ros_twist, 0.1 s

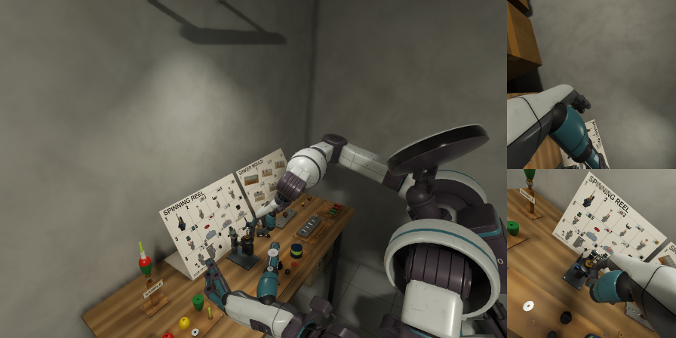R 617 152 146, -18 -5 -98, 98 1 -18, 0, tips 45 96 117, 43 137 149, 7 50 80. L 451 530 409, 68 -72 12, -72 -65 24, 119, tips 21 14 152, 30 -130 154, 6 -130 154. Base. Camera 170 866 817, 54 -73 -41, -81 -58 -3

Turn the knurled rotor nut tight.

right_twist: {linear: {x: 0.002, y: 0.000, z: 0.079}, angular: {x: 0.00, y: 0.00, z: 0.00}}
right_gripper: {position: 0.000}
right_thumb: {thumb_x: 0.000, thumb_y: 0.000, thumb_z: 0.000}
right_index: {index_x: 0.000, index_y: 0.000, index_z: 0.000}
right_middle: {middle_x: 0.000, middle_y: 0.000, middle_z: 0.000}
left_twist: {linear: {x: 0.000, y: 0.000, z: 0.000}, angular: {x: 0.00, y: 0.00, z: 0.00}}
left_gripper: {position: 0.119}
left_thumb: {thumb_x: 0.000, thumb_y: 0.000, thumb_z: 0.000}
left_index: {index_x: 0.000, index_y: 0.000, index_z: 0.000}
left_middle: {middle_x: 0.000, middle_y: 0.000, middle_z: 0.000}
cmd_vel: {linear: {x: -0.001, y: 0.001}, angular: {z: 0.01}}
